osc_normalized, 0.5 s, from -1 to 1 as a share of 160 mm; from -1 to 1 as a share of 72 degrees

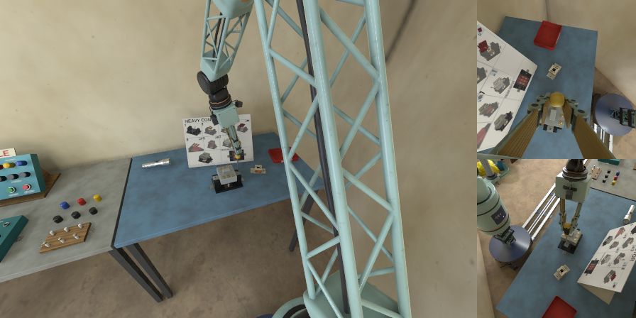R 740 -57 240, 4 -27 -96, -100 -4 -4, 32. Base. Head -20 38. Camera 60 181 725, 74 -27 -61, -34 -94 0

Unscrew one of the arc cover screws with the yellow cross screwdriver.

[-0.020, -0.020, 0.000, -0.006, -0.004, 0.551, 1.00, 0.000, 0.000, 0.000, 0.000, 0.000]
